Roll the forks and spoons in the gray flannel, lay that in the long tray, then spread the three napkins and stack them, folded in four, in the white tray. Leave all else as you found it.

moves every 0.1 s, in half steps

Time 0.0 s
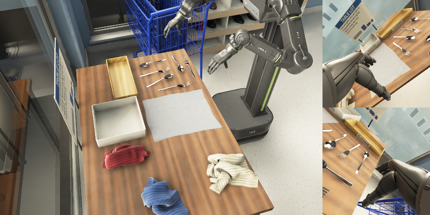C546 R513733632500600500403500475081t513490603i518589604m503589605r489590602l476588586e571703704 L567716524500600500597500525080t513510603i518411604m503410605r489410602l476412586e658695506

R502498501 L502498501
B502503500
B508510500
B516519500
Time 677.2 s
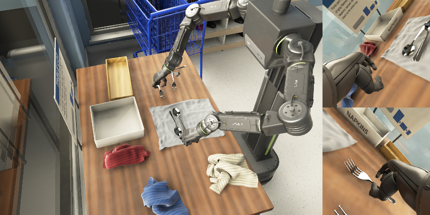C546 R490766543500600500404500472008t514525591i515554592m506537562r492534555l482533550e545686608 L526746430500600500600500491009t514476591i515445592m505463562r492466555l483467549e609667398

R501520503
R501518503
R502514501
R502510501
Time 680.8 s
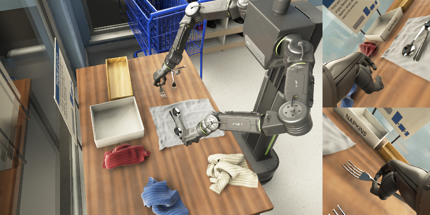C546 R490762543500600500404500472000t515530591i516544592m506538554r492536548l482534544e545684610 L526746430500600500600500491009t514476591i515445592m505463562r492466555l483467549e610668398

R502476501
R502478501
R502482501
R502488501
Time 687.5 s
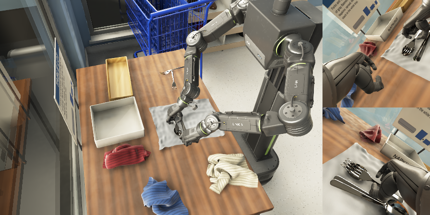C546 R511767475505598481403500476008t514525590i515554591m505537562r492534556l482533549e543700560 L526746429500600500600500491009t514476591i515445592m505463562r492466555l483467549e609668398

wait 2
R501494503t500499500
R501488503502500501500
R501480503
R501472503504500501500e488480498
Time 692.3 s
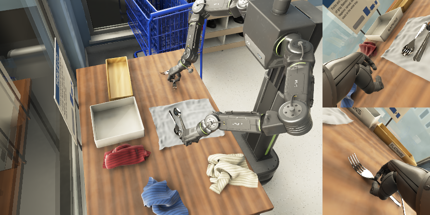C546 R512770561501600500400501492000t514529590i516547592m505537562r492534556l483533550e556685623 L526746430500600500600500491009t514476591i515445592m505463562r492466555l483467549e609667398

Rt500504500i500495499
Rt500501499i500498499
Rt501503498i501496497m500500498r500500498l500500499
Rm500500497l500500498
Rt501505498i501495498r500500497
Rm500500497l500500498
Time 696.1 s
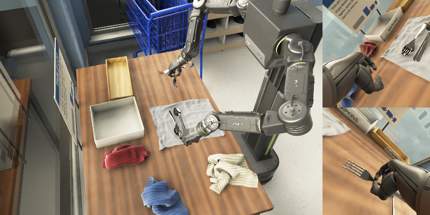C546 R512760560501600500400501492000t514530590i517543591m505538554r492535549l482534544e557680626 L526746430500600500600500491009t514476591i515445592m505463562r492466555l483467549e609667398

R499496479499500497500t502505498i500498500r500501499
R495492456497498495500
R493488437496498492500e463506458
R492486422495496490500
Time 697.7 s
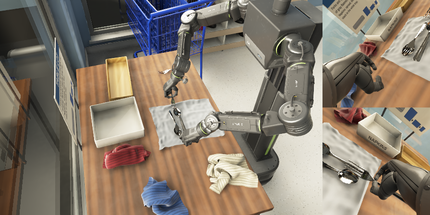C546 R508754509524597492404522484000t515531591i516544592m505538554r492536548l482534544e537685590 L526746429500600500600500491009t514476591i515445592m505463562r492466555l483467549e609667398

R508500418497496491500
R509500416497496491500
R509500416499498491500e496504417
R509500416499498491500e498502415
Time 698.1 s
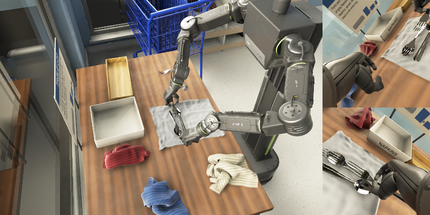C546 R509755495530595491406528482000t515531591i516544592m505538554r492536548l482534544e536687577 L526746429500600500600500491009t514476591i515445592m505463562r492466555l483467549e609667398

R508500418498498493500e502502417
R508500418497496491500e509506416
R509502421496496492500e512506418
R508506431496498492500
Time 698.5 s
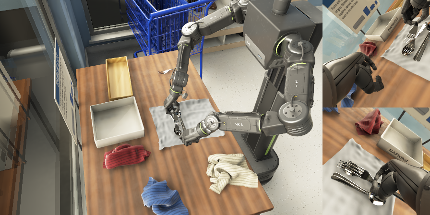C546 R510755481535593491408533480000t515531591i516544592m505538554r492536548l482534544e537688563 L526746429500600500600500491009t514476591i515445592m505463562r492466555l483467549e609667398

R505512445497498495500
R503520465
R503528484
R503534497
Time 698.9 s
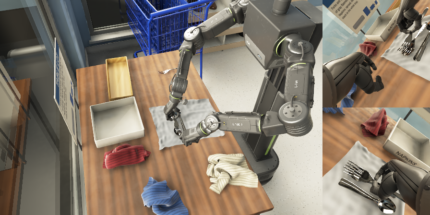C546 R511759474537592490409535479000t515531591i516544592m505538554r492536548l482534544e539689554 L526746429500600500600500491009t514476591i515445592m505463562r492466555l483467549e609667398

R502534501
R501530503t500505496
R501524503
R502520501
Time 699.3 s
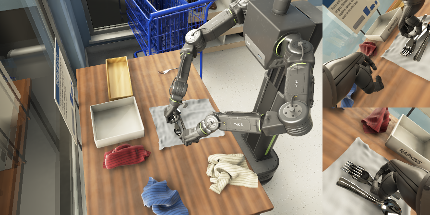C546 R511764474537592490408534479000t515531590i516544592m505538554r492536548l482534544e541692553 L526746429500600500600500491009t514476591i515445592m505463562r492466555l483467549e609667398

R501518503
R501512503
R501508503
Rt501504499i500497499
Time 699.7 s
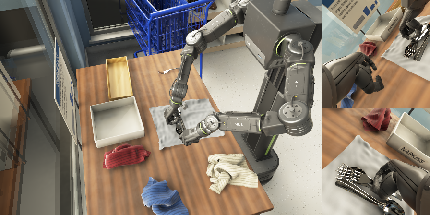C546 R511767474537593490408534479000t515534588i516544592m505538554r492536548l482534544e542693552 L526746429500600500600500491009t514476591i515445592m505463562r492466555l483467549e609667398

Rt500501501i500496498
Rt500501501
Rt500500501r500500501
Ri501497498m500499501l500500501
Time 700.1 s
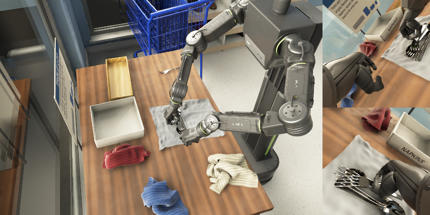C546 R511767474537593490408534479000t515534588i516543592m505538554r492536548l482534544e542694552 L526746429500600500600500491009t514476591i515445592m505463562r492466555l483467549e609667398

Rm500499502r500499502
Rl500500502
Rt500501500m500500502
R503498505r500500501
Rt500502500i500497498
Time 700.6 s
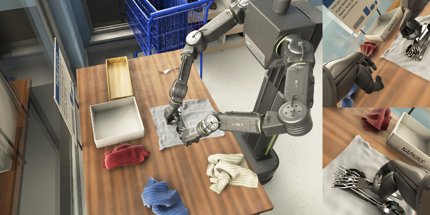C546 R511767474537593490408534479000t515533589i517542592m505537557r492535550l482534546e542694552 L526746429500600500600500491009t514476591i515445592m505463562r492466555l483467549e609667398

hold
Rt500503499i500496498m500500499r500500499l501500499
Rt501503499m500500498
Ri501496497r500501498l500500498
Ri501496497
R501494503i501497498 Lt500495500i500505500
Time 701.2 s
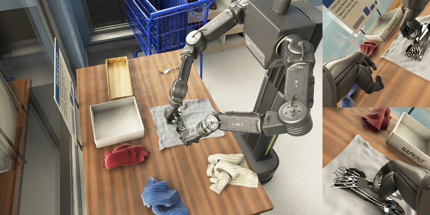C546 R511767475537593490408534479000t515534590i516542592m505537555r492535549l482534544e542694552 L526746429500600500600500491009t514476591i515445592m505463562r492466555l483467549e609667398

R501490503499500502500t500498500i500504499m500500502r500499502l501499502
R503482503501498504500t500492502i499510500m500500504r500499503l500499503 Li500505500
R503474503500498506500t500491501i499512500m500500505r500499506l500500504 Li500505500
R503466503501496509500i498509501m500500505l500499504 Lt500499500
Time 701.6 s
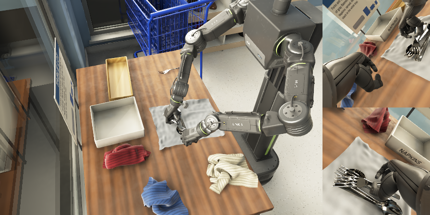C546 R511764475534593491408532478005t515526591i516552591m505537559r492534553l482534548e541693553 L526746429500600500600500491001t514471591i515451592m505463562r492466555l483467549e609667398

R503460505501496511500m500500504r500499503 Lt500499500
R503460509500494513500t500498500e482476517 L501498504500502500500t500497500i500501500
R503462518500490513500 L500500506500504500500t500499499i500502499
R503468537500482513500 L496500513500508500500t501497498i501505498m500500498r500500498l500500499
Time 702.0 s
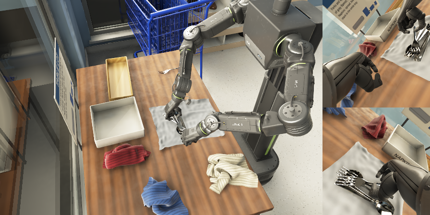C546 R511758476528596492407525475009t515524591i514555592m505537562r492534555l482532550e538689557 L526746430500600500599500490000t514469590i515453592m505463562r492466555l483467549e609667398

R502476559498474512500 L491502520498512499500t500500499i500501499m500500501r500500501l500500501
R503482581498466514500 L484502529498514499500t500499500i500499500m500500501l500500501
R502488597498460514500 L482504534498518499500t500499501
R504490604498456514500 L482506534500520500500t500499501
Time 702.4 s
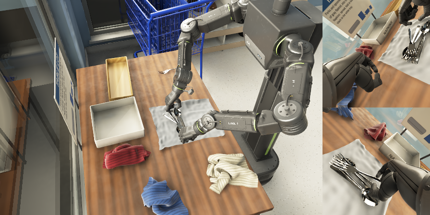C546 R511755489521598496411517457009t515524591i514555592m505537562r492534555l482532550e535687571 L523747434500600499598500481000t515468590i516454591m505463562r492466556l482467550e606668399

R503490606498454514500e499474613 L482506534500520500500
R503490606498454514500e504468611 L481504534500520500500
R503490606498454514500e509464608 L480504536500520500500
R503492606498454514500 L481504534500520500500
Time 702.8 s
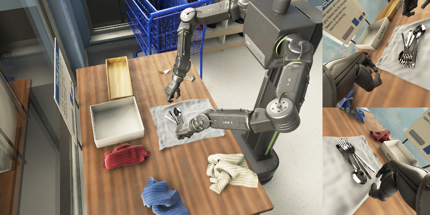C546 R511753506512599499425509435009t515524591i514555592m505537562r492534555l482532550e536682590 L520748439500600500595499470000t515468590i516453591m505463562r492466556l482467550e600667401

R503490606498454514500 L481504534500520500500e460490519
R503492606498454514500 L482504534500520500500
R502492608498454514500 L480506535499520502500
R502496608498454512500 L479508539499522502500
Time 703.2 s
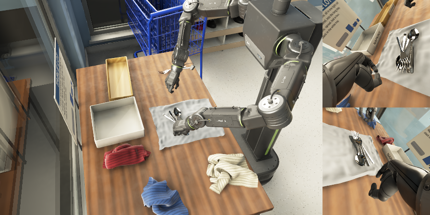C546 R511752524504600500444502417009t515524591i514555592m505537562r492534555l482532550e540676607 L516749445500600500591500459000t515468590i516453591m505463562r492466556l482467550e594666404

R500498609499454510500e523436564 L476508547500524500500
R499504611500454506500e519436551 L474510554500526500500
R493508611499454504500e526458549 L469512563500528500500
R490512613499454502500 L467516569502528501500
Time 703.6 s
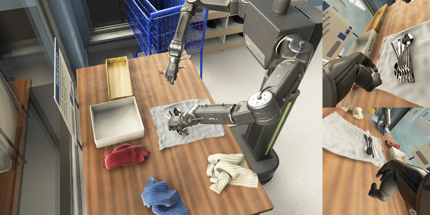C546 R511753542500600500468500405009t515524591i514555592m505537562r492534555l482532550e545667618 L511751454500600499584499445000t515468590i516453591m505463562r492466556l482467550e586667410

R491512611500452500500 L464516570502528501500
R493514611500452500500 L466516573502528501500
R495512610498450499500 L464514570499530502500
R495514610498450499500 L466514571499530502500
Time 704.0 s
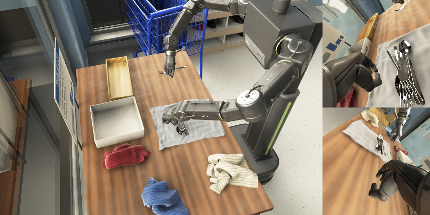C546 R509756561500600500495500400009t515524591i514555592m505537562r492534555l482532550e553671626 L505754466501600500573499432000t515468590i516453591m505463562r492466556l482467550e579673418

R495512610498450499500 L466516571499530502500
R494514608500452500500e509512505 L466516571500530500500
R494514608500454500500e501508498 L467518569500528500500
R494516595500458500500 L469518563502526501500
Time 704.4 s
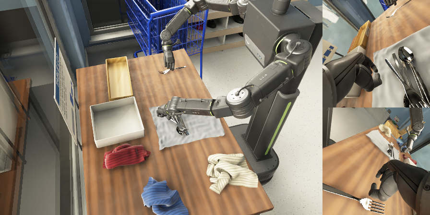C546 R508758579500600499522499402009t515524591i514555592m505537562r492534555l482532550e556674628 L499757478501600500561499421000t515468590i516453591m505463562r492466556l482467550e573680428

R495520578502466501500 L474522553501520503500
R498528552502476501500 L482528541501514503500
R501534528502486501500 L491534528499508502500
R503534511 L494536517
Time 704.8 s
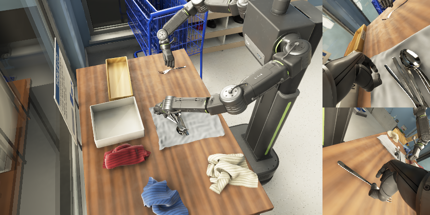C546 R508763588501600499535499406009t515524591i514555592m505537562r492534555l482532550e555676626 L495762485501600500554500416000t515468590i516453591m505463562r492466556l482467550e569687439

R503532503 L499534510
R502528501 L500530506
R503522499 L501524504
R501518496 L501520503
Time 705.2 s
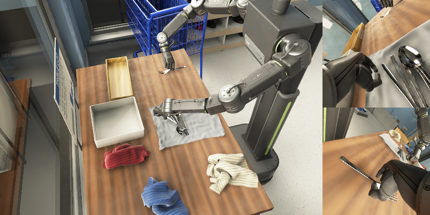C546 R508768588501600499535499406009t515524591i514555592m505537562r492534555l482532550e554680624 L495767486500600500554500416000t515468590i516453591m505463562r492466556l482467550e569691444

R503516499 L502518501
R503514499 L504514501
R503510499 L504510501
R503506499 L504506499
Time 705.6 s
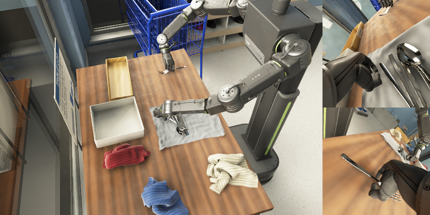C546 R508770588500600499535499406009t515524591i514555592m505537562r492534555l482532550e553681623 L495770486500600500554500416000t515468590i516453591m505463562r492466556l482467550e569693446

L503502499
hold
hold
hold
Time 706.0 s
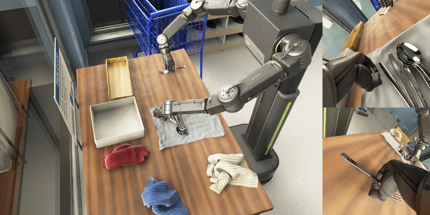C546 R508771588500600499535499406009t515524591i514555592m505537562r492534555l482532550e553682623 L495770486500600500554500416000t515468590i516453591m505463562r492466556l482467550e569693447

hold
hold
R504496495 L503496497
hold
hold
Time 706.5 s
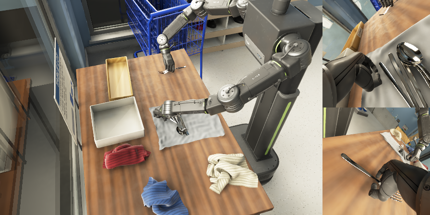C546 R508771588500600499535499406009t515524591i514555592m505537562r492534555l482532550e553681623 L495770486500600500554500416000t515468590i516453591m505463562r492466556l482467550e569693446

L505498497
hold
hold
hold
Rt500505500i501495500 L506496500
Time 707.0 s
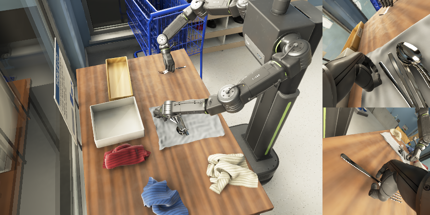C546 R508771588500600499535499406009t515524591i514555592m505537562r492534555l482532550e553681623 L495770486500600500554500416000t515468590i516453591m505463562r492466556l482467550e569693446

L508496501e498496499
Ri501494500 L512496502500502500500e499492497
Ri501494500 L516498503500504500500e499494496
Ri500495500 L519498506500506500500
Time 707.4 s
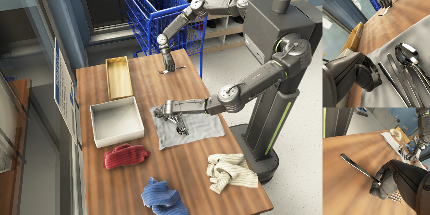C546 R508770588500600499535499406001t515529591i516549592m505537562r492534555l482532550e553681623 L496770486500600500553500415000t515468590i516453591m505463562r492466556l482467550e569692445

Rt500501500i501494500 L519498506500506500500
Rt500503500i500497499 L519498506500506500500
Rt500500499 L519498506500506500500
Rt500503498i500497497m500500498r500500499l500501499 L521496507
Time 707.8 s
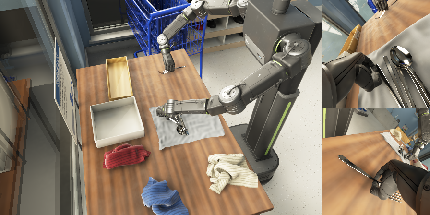C546 R508770588500600499535499406000t515529591i516545592m505537562r492534555l482532550e553681623 L499770488500600500550500413000t515468590i516453591m505463562r492466556l482467550e570691443

Rt501504497i501496497m500500497r500500497l501500498 L521496507500506500500
Rt501505498i501495498 L521496507
Rm500500497l501500498 L519498506500506500500
Rr500500498l500500498 L516498503
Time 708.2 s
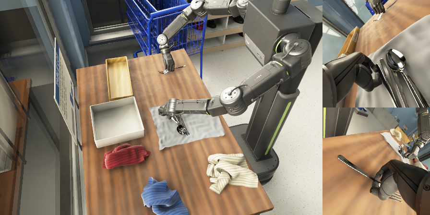C546 R508771588500600499535499406000t515530590i516544592m505537559r492533552l483533548e553681623 L502770489500600499548499412000t515468590i516453591m505463562r492466556l482467550e570691440

Rm500500497r500500498 L512498502
Rr500500498l500500498
hold
Rm500500498r500501498l500501499
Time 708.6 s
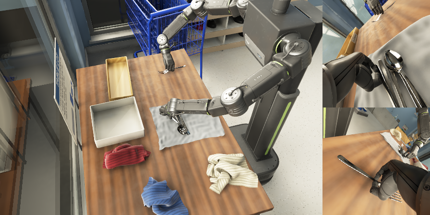C546 R508770588500600499535499406000t515530590i516544592m505537556r492533550l482533545e553681623 L503770489500600499547499412000t515468590i516453591m505463562r492466556l482467550e571691440

hold
hold
hold
Rm500501499r499501499l500501499
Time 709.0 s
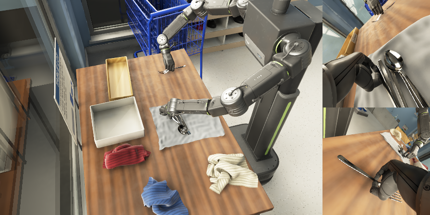C546 R508770588500600499535499406000t515530590i516544592m505537555r492534549l482534545e553681623 L503770489500600499547499412000t515468590i516453591m505463562r492466556l482467550e571691440

R503496499 L503496499
R503494499 L501494498
R503490499 L497492495
R501484498 L494488492
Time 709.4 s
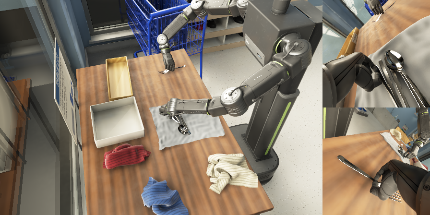C546 R508770588500600499535499406000t515530590i516544592m505538554r491535548l482535544e553681623 L502769489500600499547499412000t515468590i516453591m505463562r492466556l482467550e570690440

R501480498 L494482487502498501500
R501478498 L497476484502496501500
R503478499 L501470479500490500500
R503478499 L504464476500486500500
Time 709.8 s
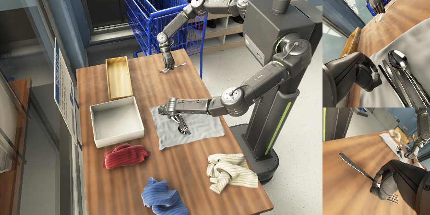C546 R508767588500600499535499406000t515530590i516544592m505538554r491535548l482535544e554679624 L501766487500600500549500413000t515468590i516453591m505463562r492466556l482467550e571689437

R504476499 L506458475500482500500e502460463
R503476499 L507454473500482500500e504456461
R503476499 L507454473500480500500e504452463
R503476499 L507454473500480500500
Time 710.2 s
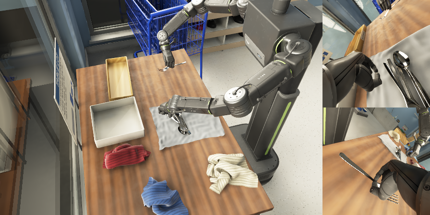C546 R508763588500600499535499406000t515530590i516544592m505538554r491535548l482535544e555677626 L502759483500600499557500418000t515468590i516453591m505463562r492466556l482467550e571681431

R503478499 L507456473500480500500
R503478499 L506458475501482498500
R503482499 L507466479501486498500
R503486499 L505474485500490500500
